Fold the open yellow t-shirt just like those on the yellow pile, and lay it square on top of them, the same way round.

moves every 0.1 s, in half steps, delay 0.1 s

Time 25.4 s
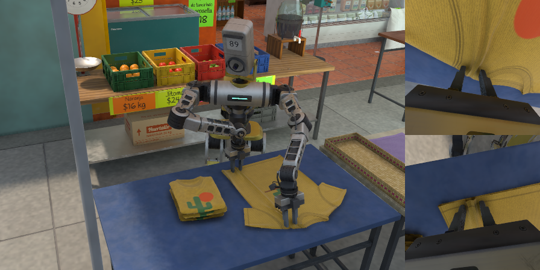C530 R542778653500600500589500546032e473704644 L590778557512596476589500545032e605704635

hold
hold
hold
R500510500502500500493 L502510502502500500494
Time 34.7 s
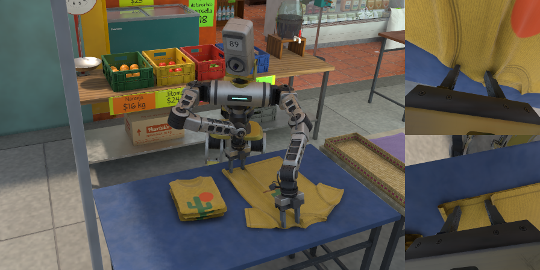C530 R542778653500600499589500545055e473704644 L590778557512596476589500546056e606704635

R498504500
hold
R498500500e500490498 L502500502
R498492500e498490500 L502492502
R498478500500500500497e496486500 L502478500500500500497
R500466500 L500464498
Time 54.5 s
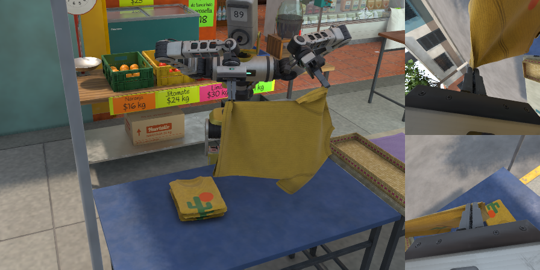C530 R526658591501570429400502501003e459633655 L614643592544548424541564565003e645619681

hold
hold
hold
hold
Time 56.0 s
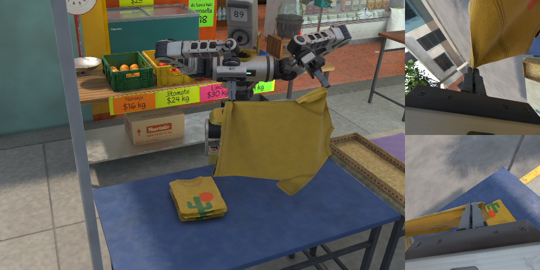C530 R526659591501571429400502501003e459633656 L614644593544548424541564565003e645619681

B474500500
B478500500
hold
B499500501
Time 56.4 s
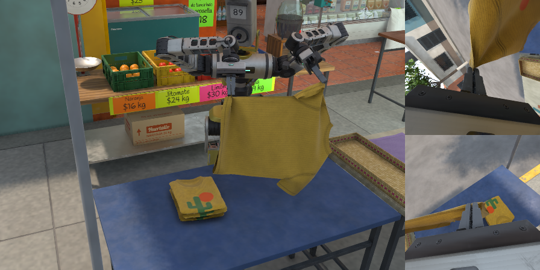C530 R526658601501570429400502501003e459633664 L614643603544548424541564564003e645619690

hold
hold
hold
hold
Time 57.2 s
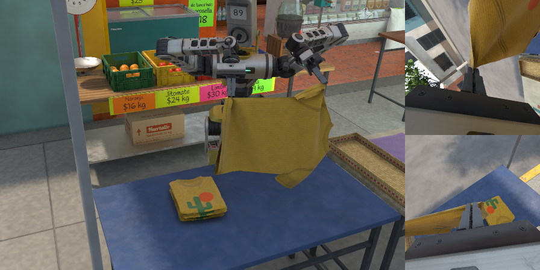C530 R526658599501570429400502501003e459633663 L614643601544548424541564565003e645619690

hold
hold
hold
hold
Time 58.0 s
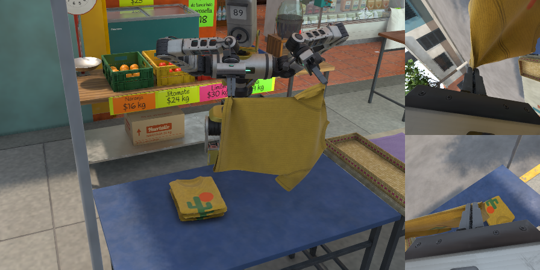C530 R526658600501570429400502501003e459633663 L614643601544548424541564565003e645619690

hold
hold
hold
hold
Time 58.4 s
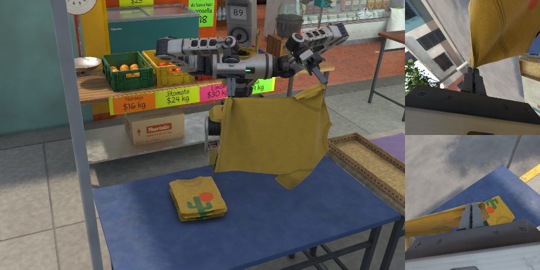C530 R526658600501570429400502501003e459633663 L614643601544548424541564565003e645619690

hold
hold
hold
hold
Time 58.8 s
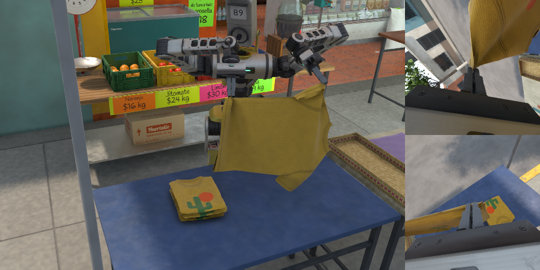C530 R526658600501570429400502501003e459633664 L614643601544548424541564565003e645619690

hold
hold
hold
hold
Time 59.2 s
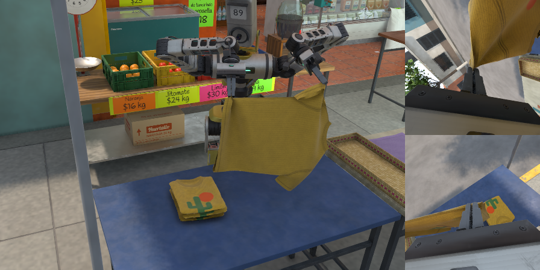C530 R526658600501570429400502501003e459633663 L614643601544548424541564565003e645619690

hold
hold
hold
hold
hold
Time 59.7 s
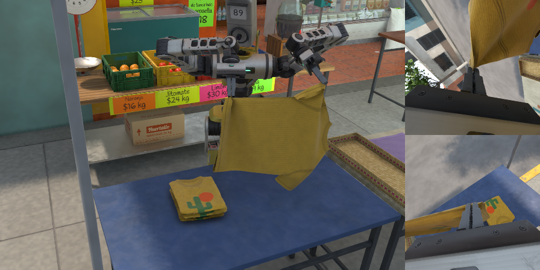C530 R526658600501570429400502501003e459633664 L614643601544548424541564565003e645619690

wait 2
R506500494498498500500 L506500500498498500500
R512500488496498500500 L512500498496498500500
R521500477494496500500 L518498493494496500500
R527498471492494498500 L524498491492496498500e514516496
R531498463490494498500 L530500487490494498500e520524491
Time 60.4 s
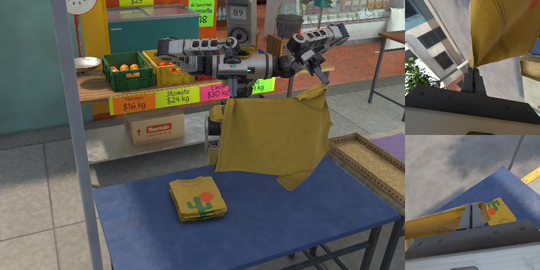C530 R530658596503568427400502499003e462633662 L617643601546545424540566563003e647621690

R535500457490492498500 L532500483490494498500e516522494
R535500453488492498500 L533500479488492498500
R531500453488492498500 L531498477488492498500
R529500453488492498500 L527500475488492498500
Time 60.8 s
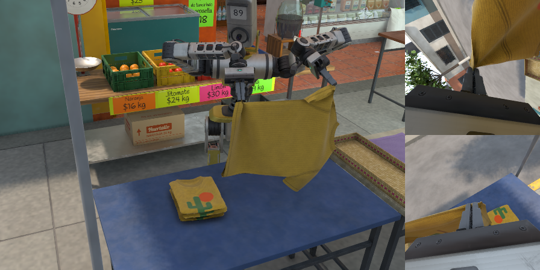C530 R536658588507563423400503494003e467635659 L623643597550540423538570560003e649624689

R529500453488492498500 L525500473488494498500
R527500453488492498500 L523500469488494498500
R525500453488492498500 L523500467488492500500
R523502451488492498500 L519500465488494498500
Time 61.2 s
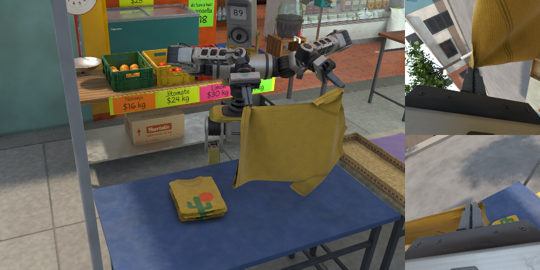C530 R543658577513555418401504487003e473639655 L630643591555532422536575556003e649627685

R521502451488494498500 L517502463488494498500
R519504451488496498500e526510489 L517504461490496498500
R516504449490498498500 L513506458490500498500
R512508450490500498500 L511508454490500498500
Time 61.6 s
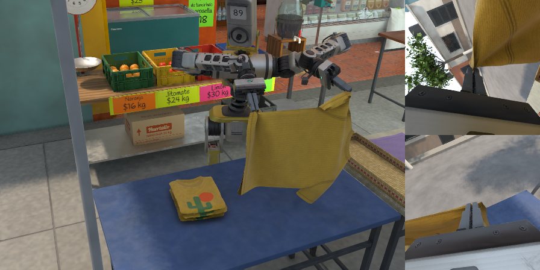C530 R547659567516549414401503483003e477641653 L633644584558526422534579551003e647628682

R508510450490500498500 L508512450490500498500
R505510454492500498500 L507512452492500498500
R503510462494500498500 L505508458494500500500
R503508472494500500500 L501504468496500500500
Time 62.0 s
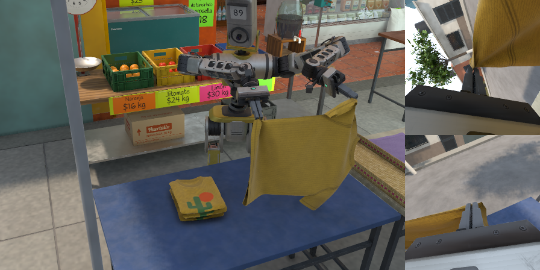C530 R549661556517543411401504483003e485646650 L635646572558519421535582546003e643632675

R501504480 L501504478496502500500
hold
R500500498 L502500498
hold
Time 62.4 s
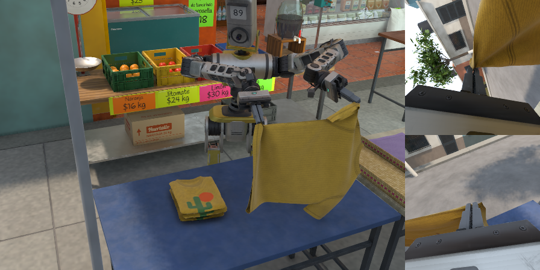C530 R549662552517541410401503483003e487647649 L636647568558518420536583544003e642633673

hold
hold
R498504504 L498504504
R496510510502500500500 L498510510502498500500
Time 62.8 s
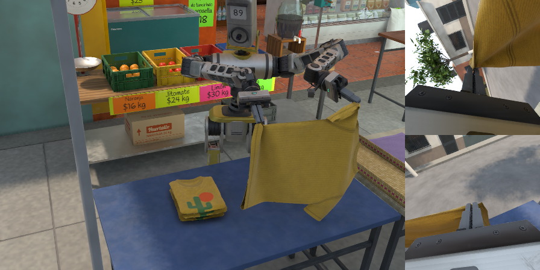C530 R549662552517541410401503483003e487647649 L636647568557518420536583544003e642633673

R496516516506500500500 L498514516506498500500
R497520522506500500500 L497520522508500500500
R495524528508500502500 L495524528508500502500e508492512
R493528532510500502500 L493526532510500502500
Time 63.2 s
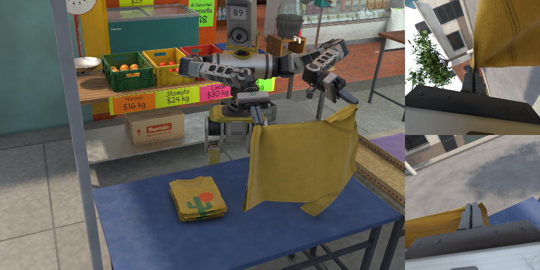C530 R549665555517543411401504483003e484647650 L635650571558520421535581547003e644633674

R493526536512500502500 L493526536512498502500
R493526538512500502500 L493526538512498502500
R493522538512500502500 L493522538512500502500
R491522538512500504500 L493522538512500504500
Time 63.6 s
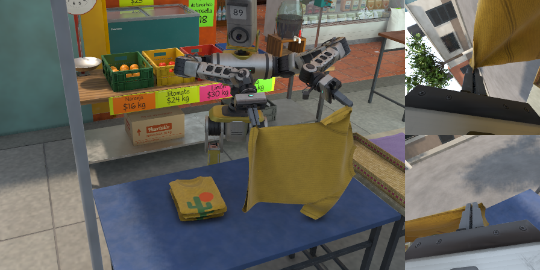C530 R547671564516551416401504484003e478647650 L633656580558528423534577554003e647631678

R493522540512498504500 L493522538512500504500
R493522540512500502500e484490506 L495522538512500502500
R493522538512500502500 L495524538512500502500
R493524536514500502500 L495526538512498502500
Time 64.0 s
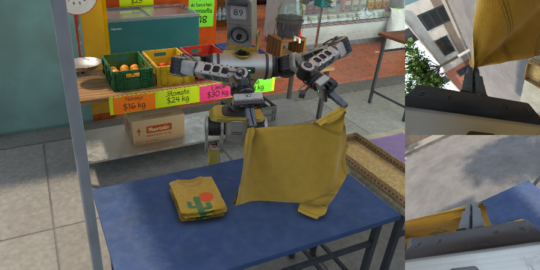C530 R545676572515559421401503484003e474646652 L632661588557536426533572561003e650631681

R493528536514500504500 L493526536514500504500
R495528536514500504500 L493526536514500504500e516516506
R495528536514500504500 L495528536514500502500e516518504
R495528536516500502500 L495530534516500502500
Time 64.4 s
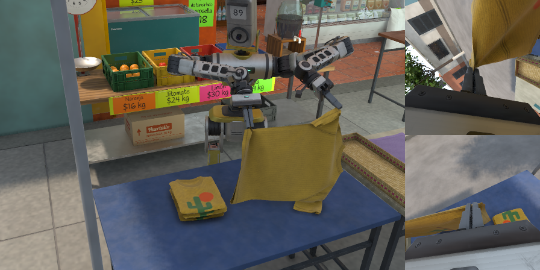C530 R544681579514566426401503484003e472646652 L630666595556543429532568567003e652633683

R493530534516500502500 L493530534516500504500
R493530534514500502500 L493530534514498504500
R493532534514500504500 L495532534514498502500
R493532534514500504500 L495532534514500502500
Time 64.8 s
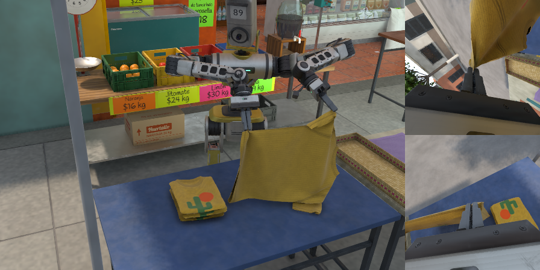C530 R542688588512575435401503485003e469647652 L629673604556552435530560574003e654635684

R493532534516500504500 L495532534516500504500
R495532532516500502500 L493532532516500504500
R497530528514498502500 L495530528512500502500
R495526522510500502500 L497526524510500502500
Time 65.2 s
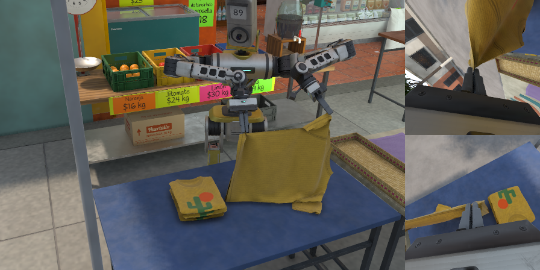C530 R541694594511581442401503485003e468648652 L628679610554560441529553580003e655636684

R497518518508500502500 L497520518508500502500
R498514512506500502500 L498514512506500502500
R498506506
L500502502
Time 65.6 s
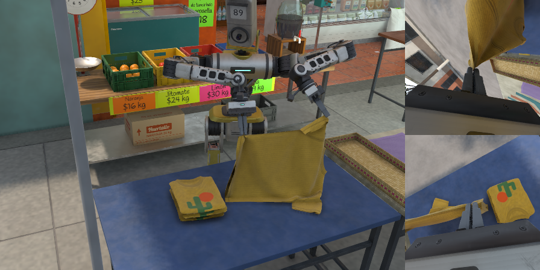C530 R540699598510585448401502485003e468650652 L627684614554564445529548583003e656637685

R500500500
R500500500
hold
hold
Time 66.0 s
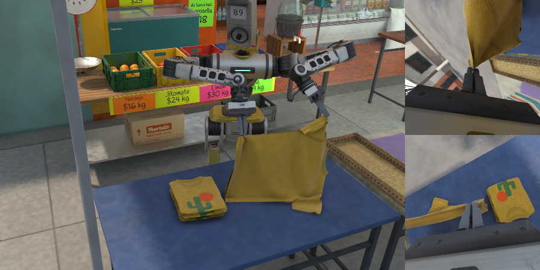C530 R540699598510585448401502485003e468650652 L627684614553564445529548583003e656637685

hold
hold
hold
hold
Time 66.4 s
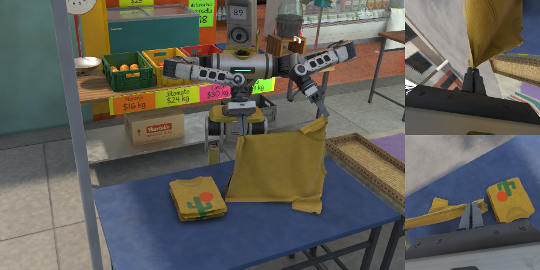C530 R540699598510585448401502485003e468650652 L627684614553564445529548583003e656637685

R500502504502500500500 L500502504502500500500
R498506510 L498506510504500500500
R496512516506500502500 L496512516506500500500
R497516520508500502500 L497516522508500502500
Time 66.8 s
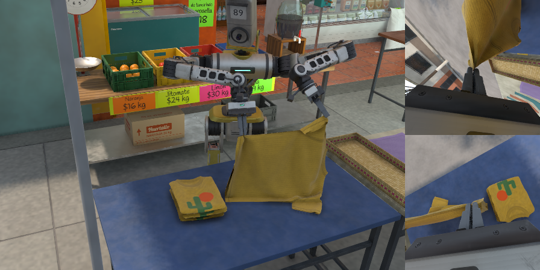C530 R540700599510585449401502485003e467650652 L627685615553565446529546584003e656637685

R497520526510498502500 L497520526510498502500
R495522530510498502500e494500502 L495522530512498502500
R495524532512500502500 L493524530512500502500
R495524532512500504500 L495524532512500504500
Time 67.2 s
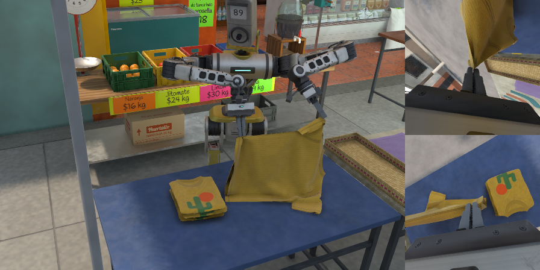C530 R539704605509589455401502484003e466651652 L625689621553569451528540587003e657638685

R495526532512500504500 L497526532512500504500
R493526530512500502500 L495526530512500502500e502500502
R493526530512500502500 L493526530512500502500e500498502
R495526530512500502500 L493524530512500502500
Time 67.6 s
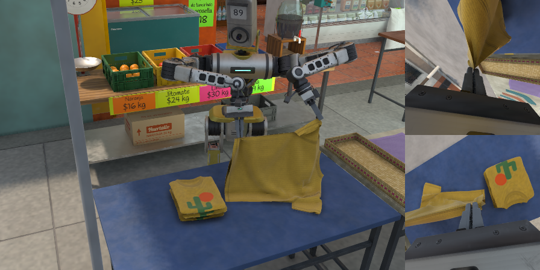C530 R538709611507592462401501485003e465652652 L625694627552574456527534590003e658639686

R497526530510500502500 L495524530512500502500
R495524530510500502500 L497526530512500502500
R493526530512500504500 L495526530510500502500
R495526528512500504500 L495526530510500502500
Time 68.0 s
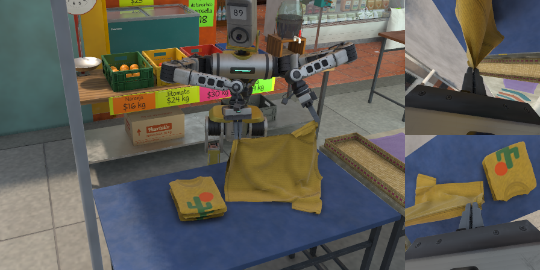C530 R537715618506595471401501485003e464655652 L623700634550578464527526593003e658640686

R497526528512500502500 L495526528512500504500
R495526528510498502500 L495528528512500504500
R495524526508498502500 L495524526510500502500
R497520522508500502500e498500500 L497520520508500500500
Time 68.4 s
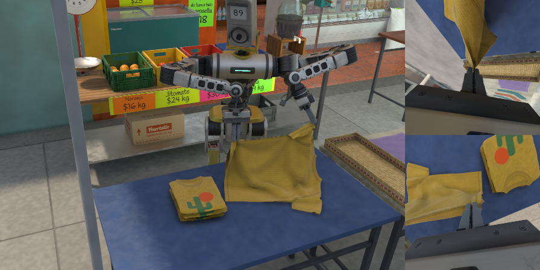C530 R536721624504598479401501484003e464658652 L622706641549582470526519595003e659642685

R496514516 L498516516506500500500
R498510510504500500500 L498512510504500502500
L498504506
R500502502502500500500
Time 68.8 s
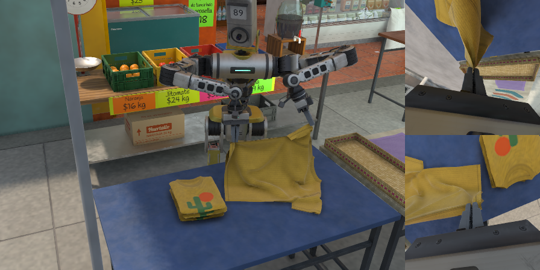C530 R535724627503598482401501485003e464658652 L622709643548583473526516595003e659643685

R500500500
hold
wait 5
R500494494498500500500 L502494494
R502486488496500500500 L504488490496498498500
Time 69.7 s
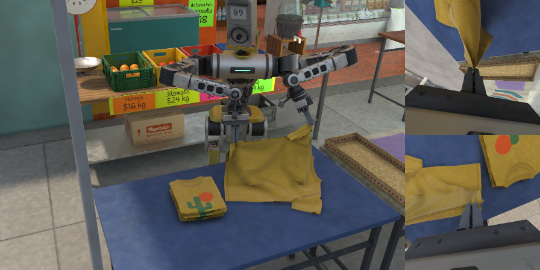C530 R535724628503598483401501485003e464658652 L621709644548583473526516595003e659643685

R503478480494498498500 L503480482494498498500
R505472472492498498500 L505474476492498498500
R505466464488498498500 L505466470490498498500
R507462460486498498500 L507462466486498496500
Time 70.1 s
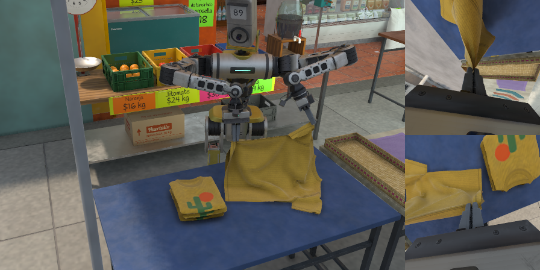C530 R536719622505597478401501484003e464656652 L622704639549582470525520595003e659641685

R507460456486498496500 L507460462486498496500e494482504
R507460456488498496500 L509460462486498496500
R507462454488498498500 L507462462488498496500
R509462454486498498500 L507464462488498496500
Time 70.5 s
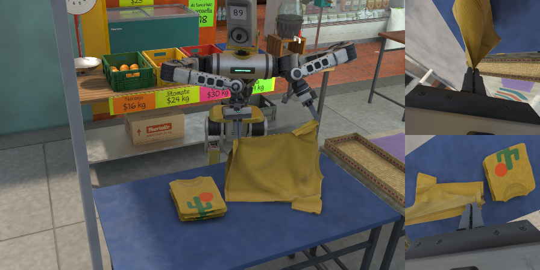C530 R537711614507595470402502483003e465653652 L624696632551578463524528593003e658639686

R509464454486498498500 L509464460486498498500
R507466454486498496500 L509464460486498498500
R507466454486498496500 L507466460486498496500
R509466452486498496500e512486500 L507466458486498496500
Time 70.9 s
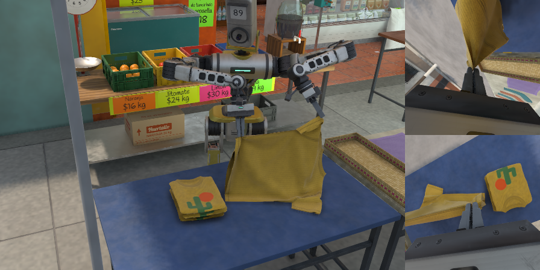C530 R539704604509592461402501481003e467651652 L626689624553573457523536590003e657637685

R509468452486498496500 L507468458486498496500
R509470452486498498500 L509468458486498496500
R508470450486496496500 L507470458486498496500
R508470450488496496500 L507470458486498496500
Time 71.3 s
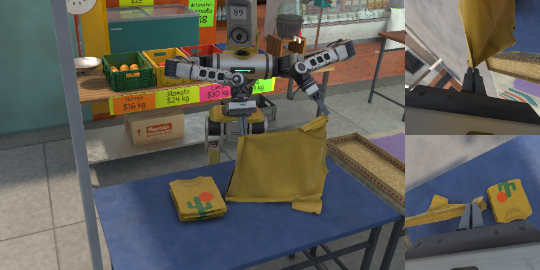C530 R541696593512586451402501479003e470649652 L628681614557566450523545586003e654635683

R508470448486498496500 L507472456486498496500
R510472448486498496500 L507472456486498496500e486490490
R510474448486498496500 L509472456486498496500e486490490
R508474448486498496500 L509472456486498496500e486492488
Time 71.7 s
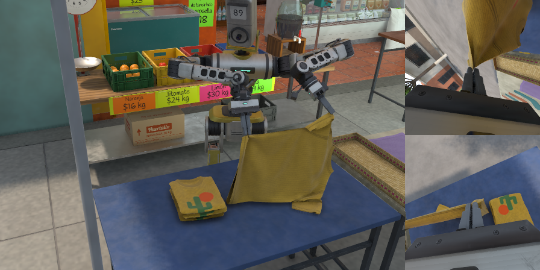C530 R543690582515581443403502477003e474649650 L629675604559559445523553582003e651633681

R509476454488498496500 L507478460488498498500
R509482462490498498500 L505482466490498498500
R507488472492498498500 L503488476492500498500
R503490480494498498500 L502490484494500498500
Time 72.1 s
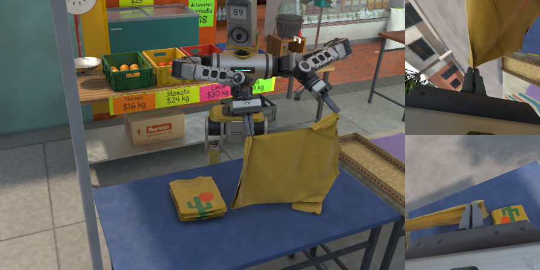C530 R545686573517576437403502476003e477650650 L631671597561554442522559578003e649633679

R502494490 L502494492
hold
hold
hold
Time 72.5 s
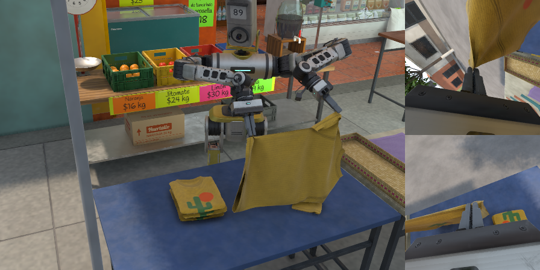C530 R546684570518574436403502475003e479650649 L631669594561552440523560576003e648633678

hold
hold
R498502504 L500504504502500500500
R496506508502500500500 L498508508
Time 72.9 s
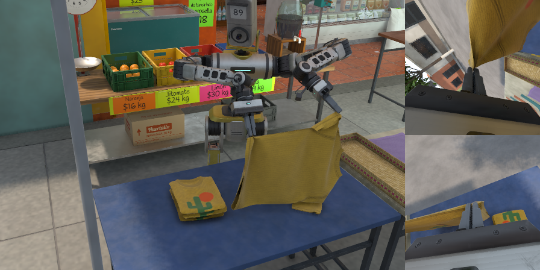C530 R546684570518574436403502475003e478650649 L631669595561552440523560576003e648633678

R496512516504502502500 L496512512504500502500
R497516522506502502500 L497514518506502502500
R495520528508502502500 L497520522508502502500
R493524532510502502500 L497522526508502502500
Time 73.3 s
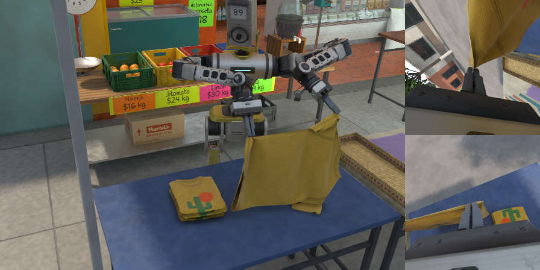C530 R545687574517576438403502476003e476650650 L630672598560555442523558578003e650634679

R493526532510502502500e488496504 L495526526508502502500
R493526532508502504500 L495526526508502504500
R493524532508502504500 L497526528510502504500
R493526534510500502500 L495524528510502502500
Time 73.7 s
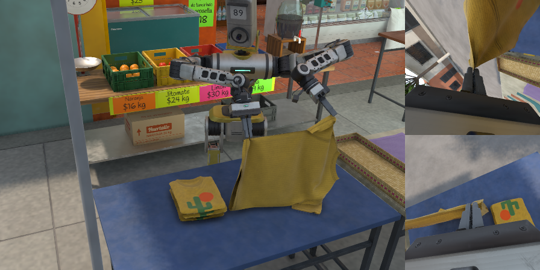C530 R543692580515580442403502478003e474650650 L629677602558559444523554581003e651635680

R495528532512500502500 L495526528510500502500
R495526532510502502500 L495528528510500502500
R495526532510502504500 L497528528510502504500
R493526532510500504500 L497526528510502504500
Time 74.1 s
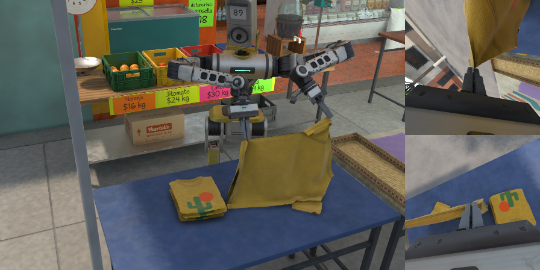C530 R542698588513585449402502479003e471651651 L628683609557564448523547585003e654637682

R493528532510500502500 L495526528510500502500
R493528532510502502500 L495528528510500502500e502500502
R493528530512502504500 L495528528512500502500
R495528530512500504500 L495528528512502504500
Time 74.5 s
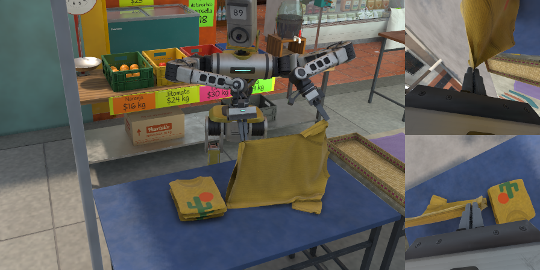C530 R540704595511589455402502480003e470653651 L627689615555569453523542588003e655637682

R495528532510500502500 L495528528510502504500
R495526532510502502500 L495528528510500502500
R495526532510502502500 L495526530510500502500
R495528530510500502500 L495526528510502502500
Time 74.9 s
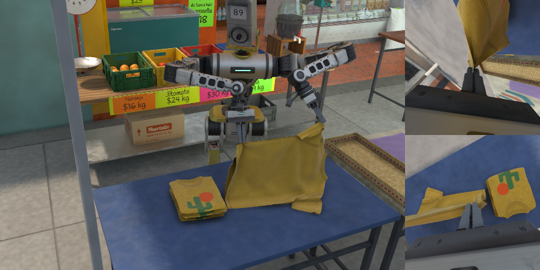C530 R539710602509592462402501481003e468655651 L626695622554573458523535591003e656639683

R495528530510500502500 L497526528510502502500
R493526532510500504500 L495528528510500502500
R493526532510500504500e498504500 L495528528510500504500
R495528532510502502500e498504500 L495528530510500502500
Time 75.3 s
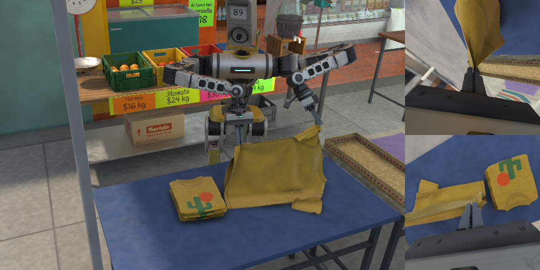C530 R538716609507595469402501481003e467657651 L625701628552577463523529593003e657641683

R495526532510502502500e496506500 L495526530510500502500
R495526532510500502500e496508500 L495526528510500502500
R493528530510500502500 L495528528512502502500
R495528530510500502500 L495528528510502502500
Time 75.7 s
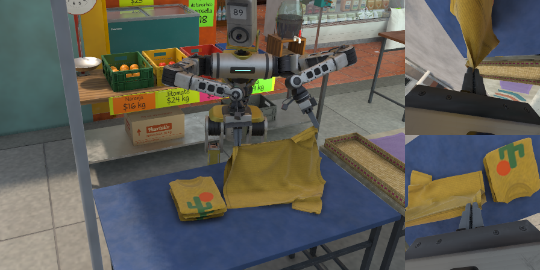C530 R537722615505597476402501482003e466659651 L624707634551580469523522595003e658643682

R495524526510500502500 L497522526508500502500
R495518524508500502500 L497518522508500502500
R497514518 L496516516506500502500
R498510510504500502500 L498512510504500502500
